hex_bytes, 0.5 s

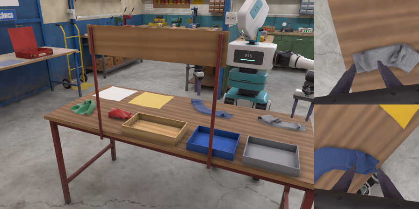R 306 651 1776, 0 100 -6, -10 6 99, 67. L 854 651 1336, -4 100 5, -88 -6 47, 68. Base. Camera 1523, 0 39 92, 100 0 0

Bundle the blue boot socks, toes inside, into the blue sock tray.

8008008008008008007A07CD7767F88AA84D763778800800800
